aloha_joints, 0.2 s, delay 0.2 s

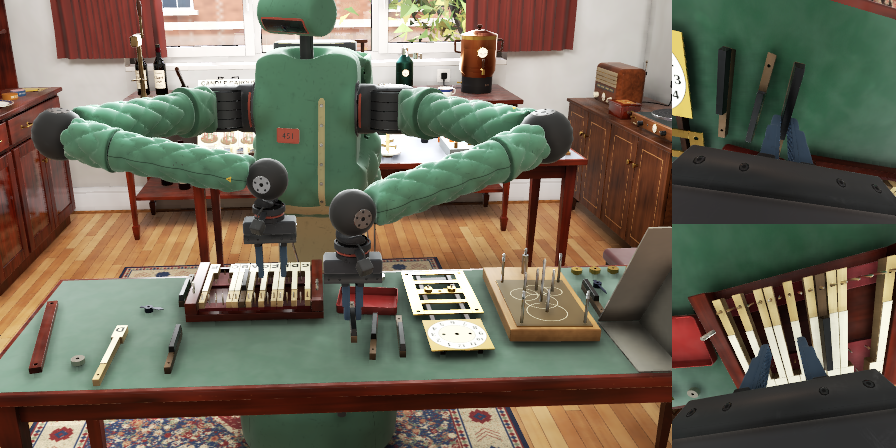R joints 95 31 -99 115 90 -81 -104, 653 -1 877, 0 1 -100, 14 -99 -1, 37. L joints 95 42 -102 100 -89 80 64, 803 186 859, 0 0 -100, 12 -99 0, 11. Torso joints 574. Base. Camera 2026 288 1490, -93 -10 -34, -10 99 -1
[1.651, 0.740, -1.777, 1.748, -1.547, 1.402, 1.117, 0.10, 1.652, 0.545, -1.736, 2.013, 1.572, -1.422, -1.815, 0.34, 0.574, 0.000, 0.000, 0.000]

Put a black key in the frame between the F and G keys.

[1.698, 0.732, -1.769, 1.774, -1.511, 1.434, 0.940, 0.00, 1.675, 0.615, -1.742, 1.928, 1.606, -1.429, -1.979, 0.36, 0.573, 0.000, 0.000, 0.000]
